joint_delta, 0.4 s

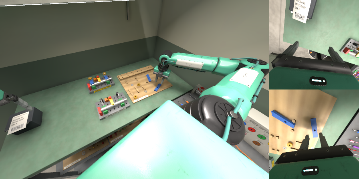R joints 108 98 -116 118 -96 84 -87, 392 -539 947, 0 0 -100, -95 -30 0, 36. L joints 98 48 -87 105 -83 97 -123, 566 237 1094, 0 0 -100, 0 -100 0, 110. Torso joints 655. Base. Head -40 48. Camera 114 -52 1444, 51 -43 -75, -64 -77 0

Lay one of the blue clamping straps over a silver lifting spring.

R509501445488476459492500 L499500500501499499500500 T501 B500500500
